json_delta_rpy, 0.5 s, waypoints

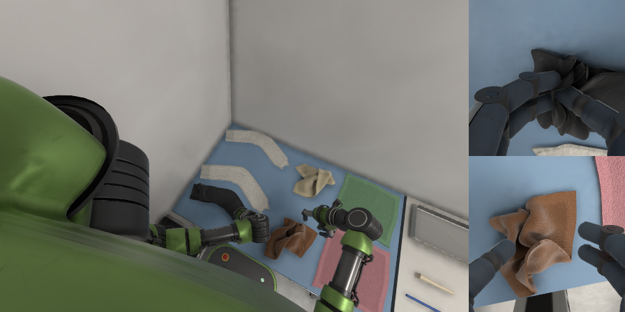R 389 -160 933, 0 0 -100, -17 -98 0, 58, tips 0 -38 145, 12 37 146, -12 37 146. L 277 91 823, 0 0 -100, 40 91 0, 0, tips 0 16 142, 12 3 144, -12 3 143. Base. Head 29 60. Camera 90 32 1757, 44 24 -86, 48 -88 0

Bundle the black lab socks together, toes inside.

{"right": {"position": {"x": -0.2, "y": -0.1, "z": 0.0}, "rotation": {"roll": -0.2, "pitch": -0.1, "yaw": 0.0}, "thumb": {"thumb_x": 0.0, "thumb_y": -0.3, "thumb_z": 0.0}, "index": {"index_x": 0.0, "index_y": 0.7, "index_z": -0.1}, "middle": {"middle_x": 0.0, "middle_y": 0.8, "middle_z": -0.2}}, "left": {"position": {"x": 14.4, "y": 28.4, "z": 39.9}, "rotation": {"roll": -0.1, "pitch": 0.1, "yaw": 2.8}, "thumb": {"thumb_x": 0.0, "thumb_y": -23.0, "thumb_z": -11.1}, "index": {"index_x": 0.0, "index_y": 18.0, "index_z": -11.6}, "middle": {"middle_x": 0.0, "middle_y": 18.2, "middle_z": -11.2}}, "base": {"forward": 0.1, "left": 0.0, "turn_left": 0.0}}
